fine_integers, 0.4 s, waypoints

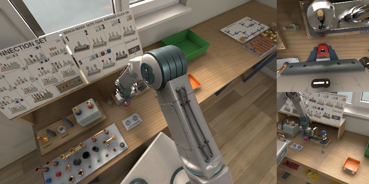R 212 506 49, 0 1 -100, 96 -28 0, 37. Base. Head 41 58. Camera -25 196 798, 40 35 -85, 66 -75 0
21245,50589,4871,-25076,-18831,-58,3695,0,0,0,7181,10116

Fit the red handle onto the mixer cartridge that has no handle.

22896,55215,13229,-25077,-18842,-39,2712,0,0,3,7164,10114
